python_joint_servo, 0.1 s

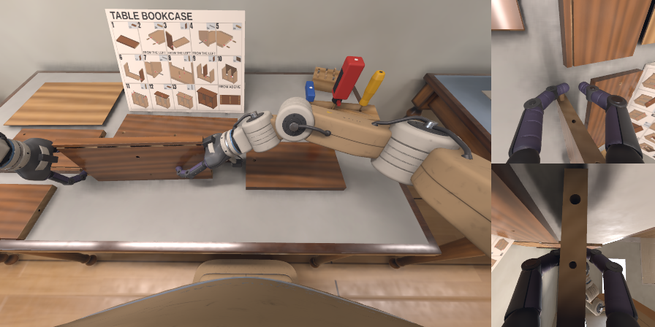R joints 70 4 -81 81 -37 -1 -28, 386 172 65, 0 85 -52, -100 0 0, 10, tips 0 -12 145, 0 15 145. L joints 84 85 -86 118 -62 -12 -60, 391 447 37, 42 -9 -90, 91 2 42, 14, tips 0 17 146, 0 -14 146. Torso joints 404. Base. Head 1 55. Camera 103 3 481, 57 0 -82, 1 -100 0
right.servo_j([1.222, 0.077, -1.412, 1.409, -0.651, -0.015, -0.486])
right.gripper.move(0.010)
right.move_thumb(0.000, -0.012, 0.145)
right.move_index(0.000, 0.015, 0.145)
left.servo_j([1.464, 1.483, -1.494, 2.060, -1.078, -0.208, -1.053])
left.gripper.move(0.014)
left.move_thumb(0.000, 0.017, 0.146)
left.move_index(0.000, -0.014, 0.146)
torso.move(0.404)
base.move(0.000, 0.000, 0.000)
head.move(0.010, 0.966)

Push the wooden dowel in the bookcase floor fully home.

right.servo_j([1.225, 0.062, -1.414, 1.402, -0.652, -0.025, -0.480])
right.gripper.move(0.000)
right.move_thumb(0.000, 0.024, 0.119)
right.move_index(0.000, -0.036, 0.103)
left.servo_j([1.462, 1.475, -1.494, 2.071, -1.078, -0.214, -1.034])
left.gripper.move(0.019)
left.move_index(0.000, -0.019, 0.147)
